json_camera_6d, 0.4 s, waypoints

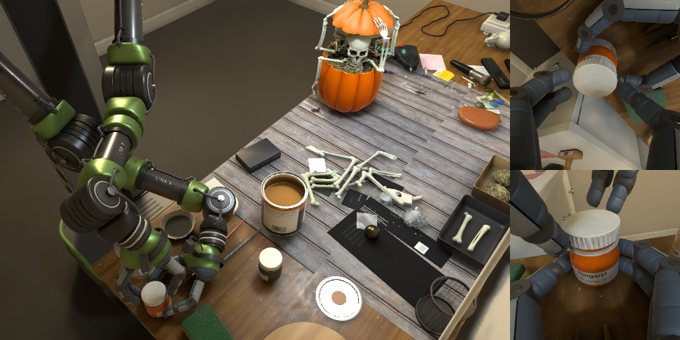R -196 269 805, -72 65 -25, -67 -55 50, 44, tips 0 -31 145, 12 30 147, -12 31 146. L -200 240 762, -2 84 54, 99 -7 15, 51, tips 0 35 145, 12 -34 147, -12 -33 146. Camera 801, 0 -67 -75
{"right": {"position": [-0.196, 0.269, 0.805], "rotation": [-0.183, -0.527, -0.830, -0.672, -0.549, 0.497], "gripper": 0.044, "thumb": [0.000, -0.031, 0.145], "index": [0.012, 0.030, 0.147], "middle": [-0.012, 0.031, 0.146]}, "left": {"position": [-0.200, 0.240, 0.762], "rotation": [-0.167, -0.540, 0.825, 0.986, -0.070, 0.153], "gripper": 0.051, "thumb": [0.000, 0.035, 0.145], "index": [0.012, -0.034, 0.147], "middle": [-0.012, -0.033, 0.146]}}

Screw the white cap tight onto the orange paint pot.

{"right": {"position": [-0.197, 0.269, 0.805], "rotation": [-0.183, -0.528, -0.830, -0.672, -0.549, 0.497], "gripper": 0.029, "thumb": [0.000, -0.005, 0.136], "index": [0.012, 0.009, 0.141], "middle": [-0.012, 0.010, 0.141]}, "left": {"position": [-0.198, 0.239, 0.761], "rotation": [-0.465, -0.459, 0.757, 0.883, -0.308, 0.355], "gripper": 0.039, "thumb": [0.000, 0.026, 0.145], "index": [0.012, -0.028, 0.146], "middle": [-0.012, -0.026, 0.146]}}
